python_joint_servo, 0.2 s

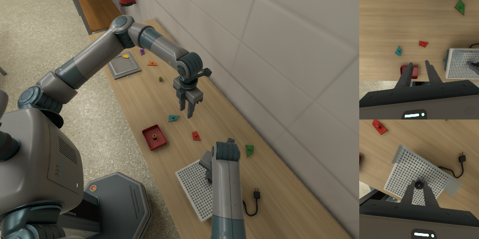R joints 101 38 -100 101 98 -85 -148, 613 -195 143, 0 0 -100, 51 -86 0, 28. L joints 108 26 -95 94 -74 91 -95, 612 97 244, 0 0 -100, 30 -95 0, 42. Torso joints 670. Base. Camera 407 -345 902, 20 52 -83, 94 -35 1
right.servo_j([1.767, 0.659, -1.751, 1.767, 1.706, -1.483, -2.586])
right.gripper.move(0.028)
left.servo_j([1.889, 0.452, -1.665, 1.647, -1.285, 1.595, -1.654])
left.gripper.move(0.042)
torso.move(0.670)
base.move(0.000, 0.000, 0.000)

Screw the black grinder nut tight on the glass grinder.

right.servo_j([1.785, 0.656, -1.777, 1.769, 1.718, -1.466, -2.134])
right.gripper.move(0.000)
left.servo_j([1.889, 0.453, -1.665, 1.648, -1.285, 1.594, -1.653])
